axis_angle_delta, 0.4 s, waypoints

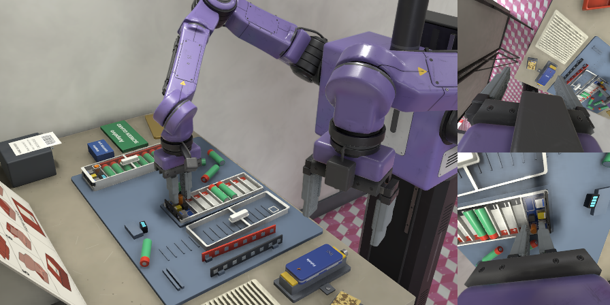R 510 -213 841, 0 0 -100, 100 -4 0, 21. L 522 256 1067, 0 0 -100, 27 -96 0, 94. Base. Camera 990 600 1505, -52 -68 -51, -80 61 0

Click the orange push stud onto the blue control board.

right position: 0.0 0.0 1.5; rotation: 0.81 0.25 0.54 0.1; gripper: 1.7
left position: 0.0 0.0 0.0
base: 0.0 0.0 0.0
